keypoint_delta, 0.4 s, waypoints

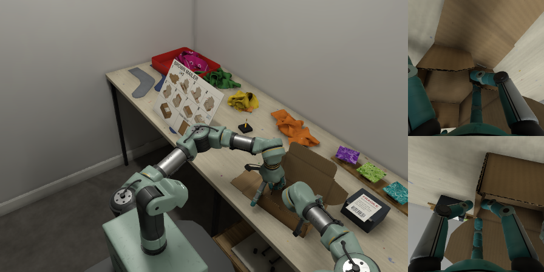R 428 911 676, 52 80 31, -40 -9 91, 29, tips 0 -15 147, 15 10 149, -27 22 146. L 301 945 839, 17 98 13, -29 -7 95, 76, tips 0 -4 139, 103 -57 122, -15 -7 146. Base. Camera 984, 2 63 77, 100 -3 0

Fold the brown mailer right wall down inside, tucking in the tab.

R498499504504501486506500497t500500500i510498498m500500499 L499505501499499505501501496t500487489i500502501m516514490 B500500500
